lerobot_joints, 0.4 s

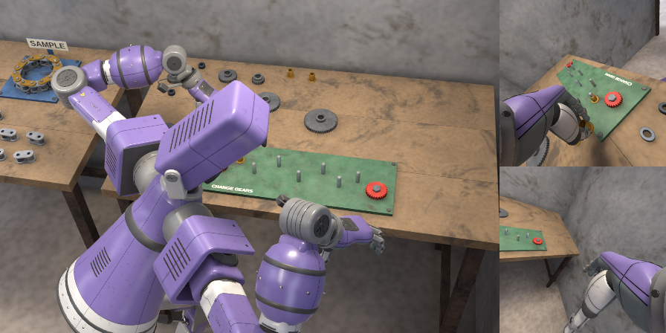R joints 83 104 9 118 112 -101 30, 320 -364 307, 0 0 -100, 100 0 0, 96, tips 15 -12 123, 21 106 124, 4 106 125, -13 107 122. L joints 109 113 -64 131 123 -64 -37, 327 327 91, 0 1 -100, -60 80 1, 10, tips 15 -35 123, 24 -59 125, 5 -61 124, -10 -43 56. Torso joints 294. Base. Camera -134 -956 1390, 27 61 -74, 88 -47 -6
{"right_j1.pos": 82.6, "right_j2.pos": 103.9, "right_j3.pos": 9.1, "right_j4.pos": 117.8, "right_j5.pos": 111.8, "right_j6.pos": -100.9, "right_j7.pos": 29.6, "right_grip.pos": 100, "right_thumb_x.pos": 14.9, "right_thumb_y.pos": -12.0, "right_thumb_z.pos": 123.1, "right_index_x.pos": 21.1, "right_index_y.pos": 105.6, "right_index_z.pos": 124.2, "right_middle_x.pos": 3.9, "right_middle_y.pos": 106.3, "right_middle_z.pos": 125.3, "right_ring_x.pos": -12.5, "right_ring_y.pos": 106.7, "right_ring_z.pos": 121.6, "left_j1.pos": 108.7, "left_j2.pos": 113.0, "left_j3.pos": -63.8, "left_j4.pos": 131.4, "left_j5.pos": 123.0, "left_j6.pos": -64.0, "left_j7.pos": -37.2, "left_grip.pos": 10, "left_thumb_x.pos": 14.8, "left_thumb_y.pos": -35.3, "left_thumb_z.pos": 123.4, "left_index_x.pos": 23.9, "left_index_y.pos": -59.0, "left_index_z.pos": 125.0, "left_middle_x.pos": 5.3, "left_middle_y.pos": -60.9, "left_middle_z.pos": 124.4, "left_ring_x.pos": -10.0, "left_ring_y.pos": -42.8, "left_ring_z.pos": 55.5, "t1.pos": 293.8, "forward.pos": 0.0, "left.pos": 0.0, "turn_left.pos": 0.0}

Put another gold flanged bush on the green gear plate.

{"right_j1.pos": 82.7, "right_j2.pos": 103.8, "right_j3.pos": 9.0, "right_j4.pos": 117.7, "right_j5.pos": 111.8, "right_j6.pos": -100.9, "right_j7.pos": 29.6, "right_grip.pos": 100, "right_thumb_x.pos": 14.9, "right_thumb_y.pos": -12.0, "right_thumb_z.pos": 123.1, "right_index_x.pos": 21.1, "right_index_y.pos": 105.6, "right_index_z.pos": 124.3, "right_middle_x.pos": 3.9, "right_middle_y.pos": 106.3, "right_middle_z.pos": 125.3, "right_ring_x.pos": -12.6, "right_ring_y.pos": 106.7, "right_ring_z.pos": 121.6, "left_j1.pos": 105.1, "left_j2.pos": 93.3, "left_j3.pos": -55.5, "left_j4.pos": 137.2, "left_j5.pos": 113.6, "left_j6.pos": -63.8, "left_j7.pos": -19.5, "left_grip.pos": 0, "left_thumb_x.pos": 14.8, "left_thumb_y.pos": -45.2, "left_thumb_z.pos": 120.7, "left_index_x.pos": 22.6, "left_index_y.pos": -53.8, "left_index_z.pos": 123.3, "left_middle_x.pos": 5.8, "left_middle_y.pos": -53.5, "left_middle_z.pos": 121.5, "left_ring_x.pos": -9.9, "left_ring_y.pos": -42.1, "left_ring_z.pos": 56.1, "t1.pos": 293.9, "forward.pos": 0.0, "left.pos": 0.0, "turn_left.pos": 0.0}
